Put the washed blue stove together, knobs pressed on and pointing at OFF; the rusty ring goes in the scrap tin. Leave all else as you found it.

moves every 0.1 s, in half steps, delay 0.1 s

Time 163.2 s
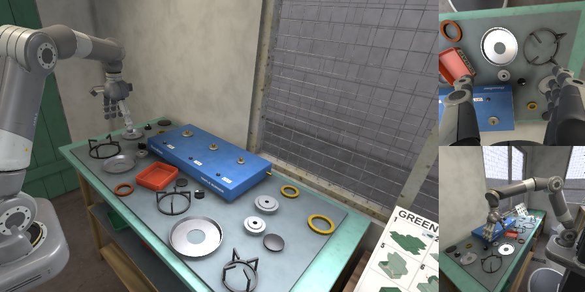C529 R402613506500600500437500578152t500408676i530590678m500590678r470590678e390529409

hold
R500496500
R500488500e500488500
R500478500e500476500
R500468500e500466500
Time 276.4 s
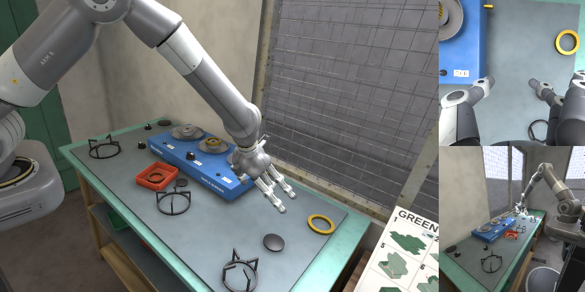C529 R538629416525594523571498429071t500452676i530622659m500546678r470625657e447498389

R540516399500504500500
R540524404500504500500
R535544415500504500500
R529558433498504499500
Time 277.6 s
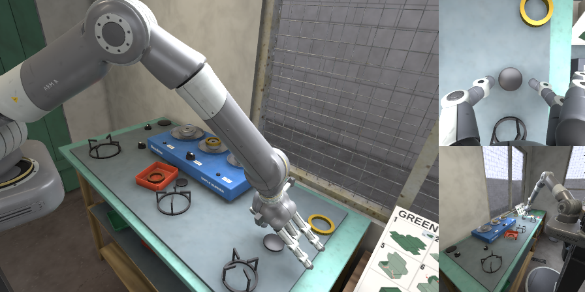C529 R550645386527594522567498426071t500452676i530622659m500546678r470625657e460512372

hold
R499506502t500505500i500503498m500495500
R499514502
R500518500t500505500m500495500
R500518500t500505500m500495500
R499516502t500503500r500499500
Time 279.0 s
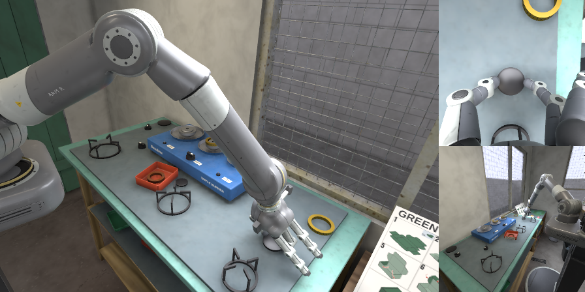C529 R550653387527594522567498426051t500462676i530625657m500536678r470625657e463516371

Rt500505500m500495500
Rt500505500m500495500
Rt500505500m500495500
Rt500505500m500495500
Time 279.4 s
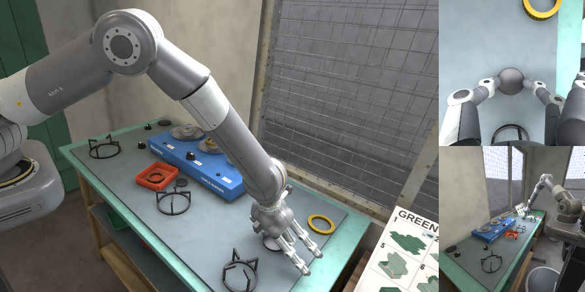C529 R550652387527594522567498426045t500465676i530625657m500533678r470625657e463516371

Rt500505500m500495500
Rt500505500m500500499
Rt500505500
Rt500506500
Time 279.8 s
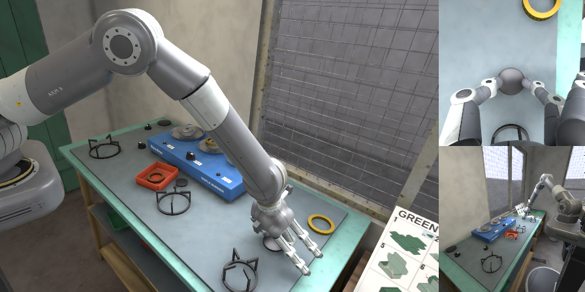C529 R550652387527594522567498426039t500469676i530625657m500532678r470625657e463516371

Rt500506500
Rt500506500m500499500
Rt500506499m500499500
Rt500507499m500499500
Rt500502499
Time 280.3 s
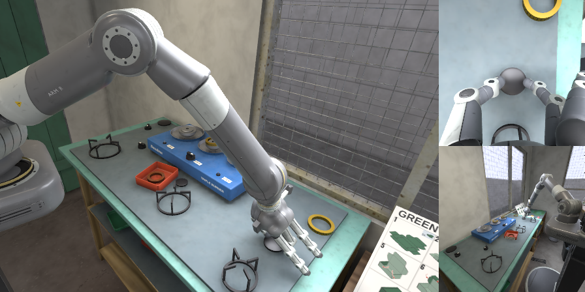C529 R550652387526594522567498426038t500474677i530625657m500534678r470625657e463516371

Rt500506498i500499501m500491498r500498501
Rt500509497i500495505m500485496r500494505
Rt500512496i500491508m500481495r500493506
Ri500491507r500492506
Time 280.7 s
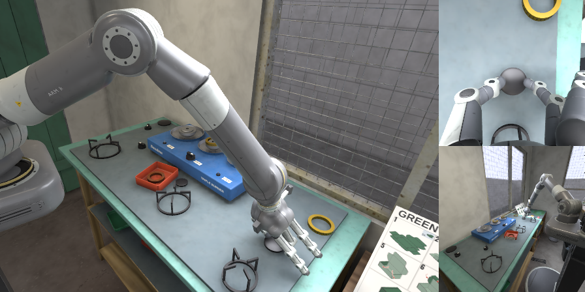C529 R550652387527594522567498426038t500474676i530622660m500535678r470621660e463516371

Ri500492506r500492506
Ri500492506r500492506
Ri500492505r500492505
Ri500492505r500492505
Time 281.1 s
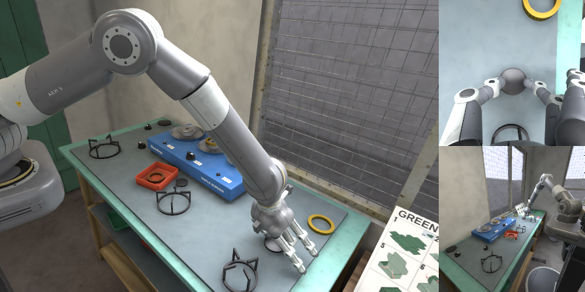C529 R550652387527594522567498426037t500474676i530612668m500535678r470612667e463516371

R500500500r500492505
R500494500i500494503r500492505
R500484500t500510497i500494503m500484496r500492504
R498470506t500507498i500494503m500489498
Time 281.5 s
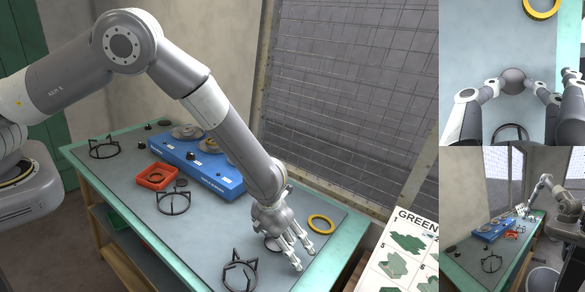C529 R550652387526594522567498426037t500474676i530603672m500535678r470602673e463516371

R488452528t500506498i500495502m500491498
R478438553i500497501
R468442578i500499500m500490497r500501500
R462456590t500507498i500499500m500488497r500499500
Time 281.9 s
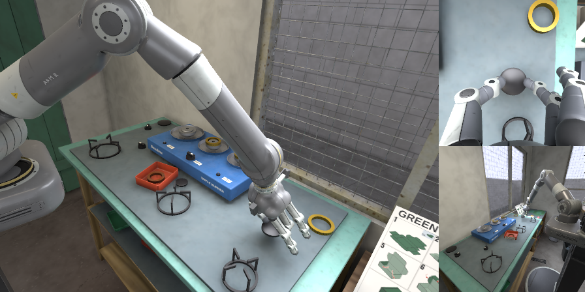C529 R546641394527594522567498426037t500475676i530597675m500535679r470598675e458509375

R460468596t500508497i500499501m500486496r500498501
R461472599t500509497i500498501m500484496r500497501
R459474598t500511496m500483495
R460474596t500512496m500481495
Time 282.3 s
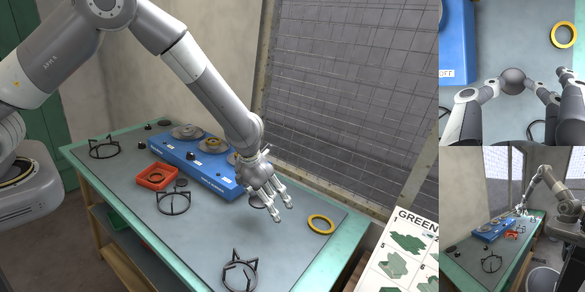C529 R538633416527594522567498426037t500474676i530596676m500535678r470596676e450501388

R459474598
R459476598i500499500
R459474598r500499500
R459474598
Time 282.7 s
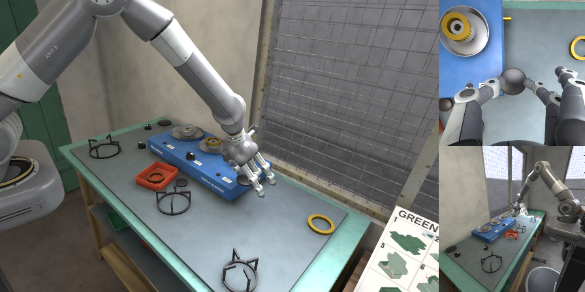C529 R529628438527594522567498426037t500474676i530595676m500535679r470595676e441496401

R460474596
R460474596
R459474598
R459474598
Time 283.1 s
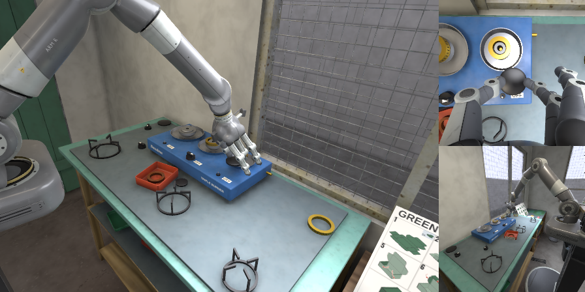C529 R520622460527594522567498426037t500474676i530594676m500535679r470594676e432495413

R460474596
R460474596
R459476598
R459480598
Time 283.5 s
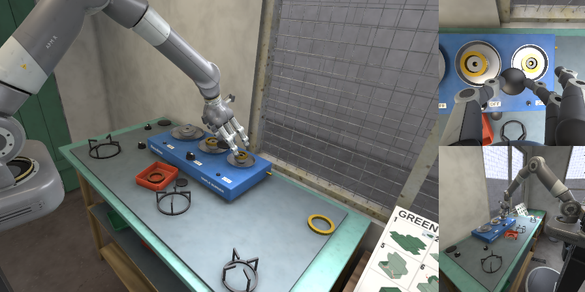C529 R511617481526594522567498426037t500474676i530594676m500535679r470594676e423495424

R460490596
R463502589
R475518561
R488526528
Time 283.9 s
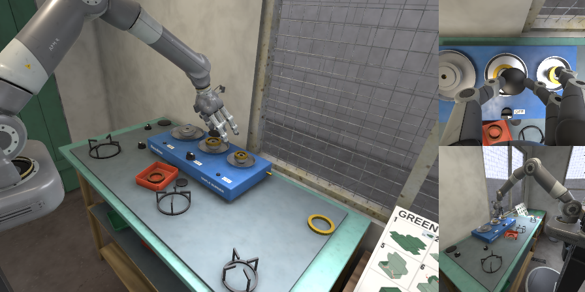C529 R502616502526594521567498426037t500474676i530594676m500535679r470594676e416500435

R498518506
hold
hold
hold
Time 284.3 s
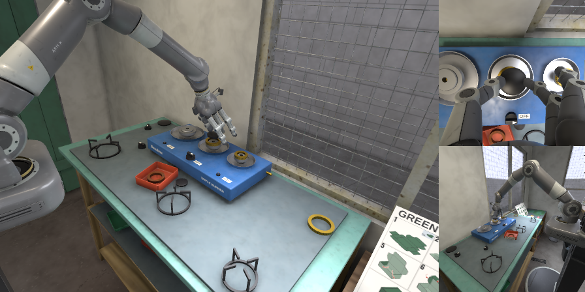C529 R502619504527594522567498426037t500474676i530594676m500535679r470594676e416503438

hold
R499512502
R497524505
R497526505
R498518503
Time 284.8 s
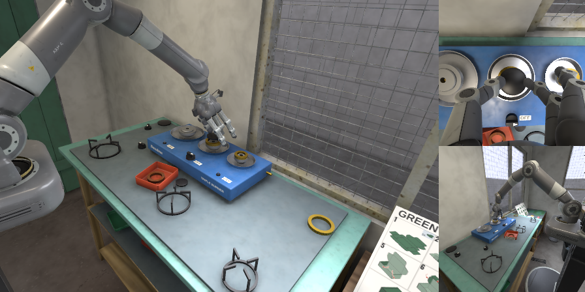C529 R501622504527594522567498426037t500474676i530594676m500535679r470594676e417504438

R500514500
R500512500
hold
hold
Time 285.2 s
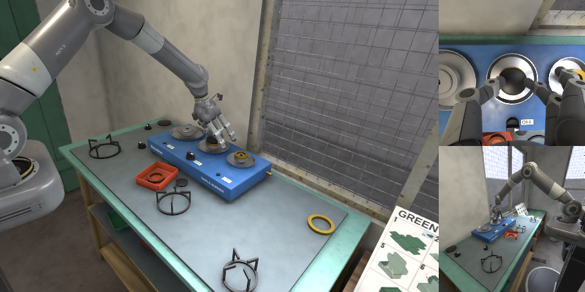C529 R501626505527594522567498426037t500474676i530594676m500535679r470594676e418506440

hold
hold
R500498500
R500496500
hold
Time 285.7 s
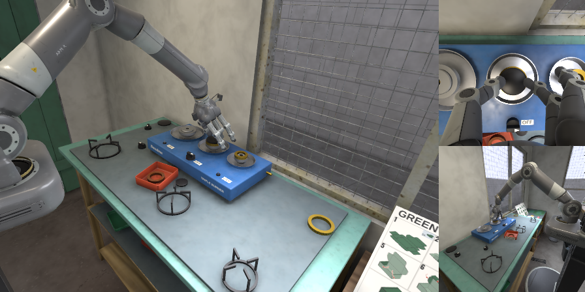C529 R501625505526594522567498426037t500475676i530594676m500535679r470594676e418506440

R499496502
R499500502
hold
R500502500
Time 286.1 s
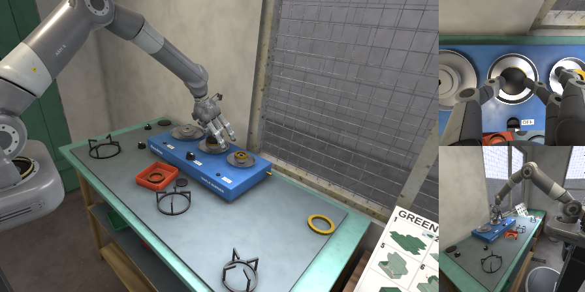C529 R501625505527594522567498426037t500475676i530594676m500535679r470594676e417506440

R500502500
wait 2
Rt500508497i500503499m500484496r500503499
Rt500495499i500512494m500495498r500513494
Rt500481500i500522488m500508499r500522488
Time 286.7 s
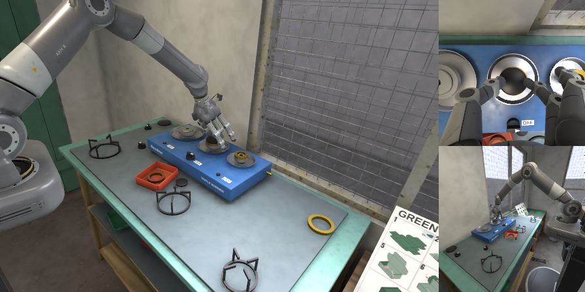C529 R501626505527594522567498426037t500474676i530595676m500535679r470595676e418506440

Rt500476500i500521487m500514500r500521487
R500500500t500478500i500516489m500515501r500516489
Rt500488499i500511491m500508500r500511491
R501488498t500495500
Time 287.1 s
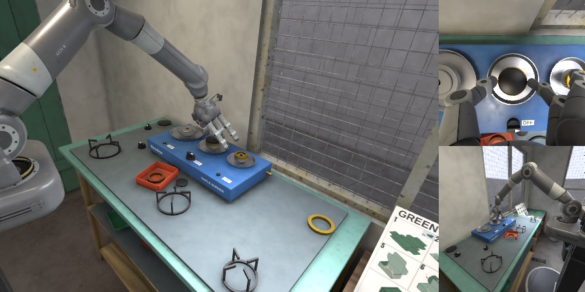C529 R501626505527594522567498426068t500455676i530617663m500545678r470618663e418506440

R503474495
R518462481r500504496
R536458462500502500500i500501499
R558470440500506500500
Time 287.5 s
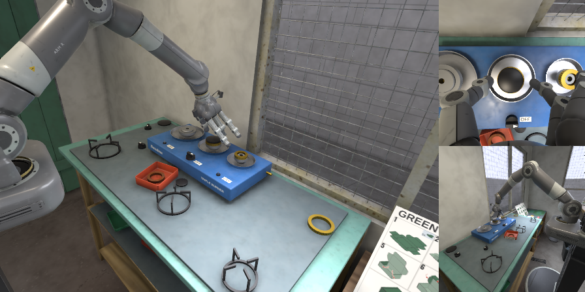C529 R502621503527594522567498426075t500450676i530624657m500548678r470621660e417503438

R570492427500506500500
R575508423500506500500
R575512423500506500500
R573512422501506498500
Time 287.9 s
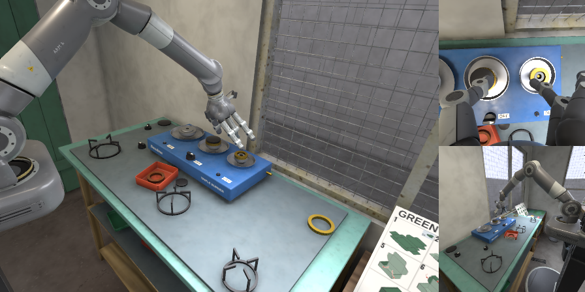C529 R517618488528594521564498423075t500450676i530624657m500548678r470622660e425502431

R573514422501506498500
R573514422501508498500e551514465
R575514423501508498500
R576514421498506499500
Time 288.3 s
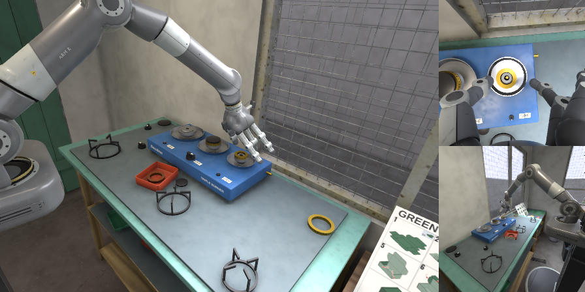C529 R533621471529594520560498420075t500450676i530624657m500548678r470622660e436505424

R572514424500506500500
R572514424501506498500
R573514422501506498500
R573514422501508498500
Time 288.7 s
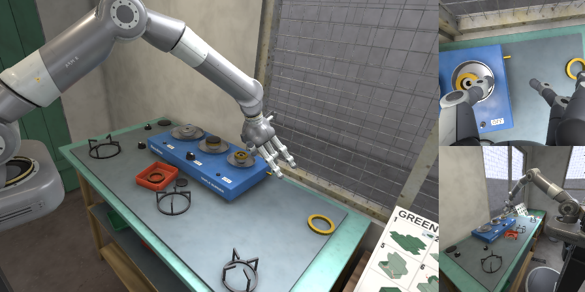C529 R550624454531593518556498417075t500450676i530624657m500548678r470622660e447510417

R575514423501508498500
R572514424499506497500
R573514422499506497500
R573514422501506498500
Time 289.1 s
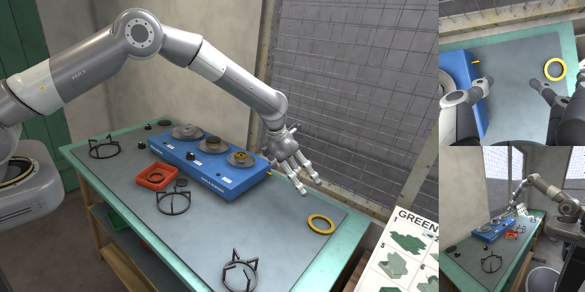C529 R566627436532593517552498414075t500450676i530625657m500548678r470622660e457519409

R575514423501506498500
R574520425501508498500
R569530428499506497500
R562548436499506497500
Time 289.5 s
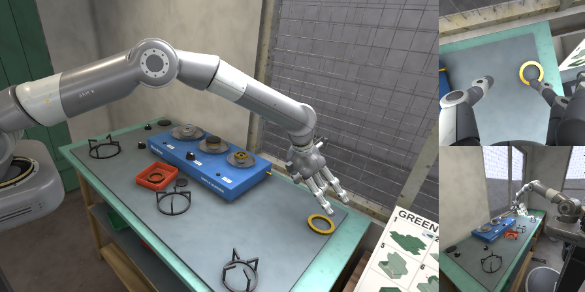C529 R583631419533593516547498412075t500450676i530625657m500548678r470622660e467534399

R551562448
R530558470
R512542489
R503518499
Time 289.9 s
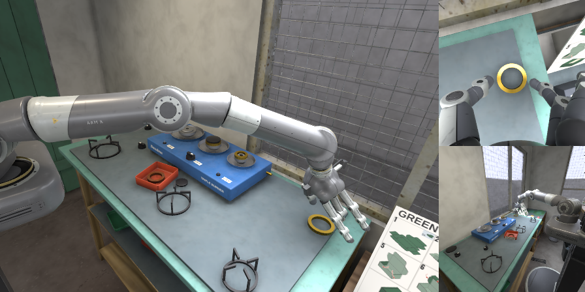C529 R594643407533593514545498411075t500450676i530625657m500548678r470622660e474556391

hold
R502500501501502498500
hold
R499500502
